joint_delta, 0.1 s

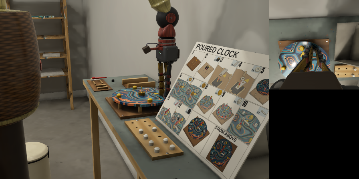R joints 7 48 36 68 0 28 -6, 655 -70 66, 0 0 -100, -1 -100 0, 11. Torso joints 472. Base. Camera 200 -1029 369, 31 91 -27, 95 -32 -1

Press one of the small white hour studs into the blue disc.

R500498501502500499500489 B500500500
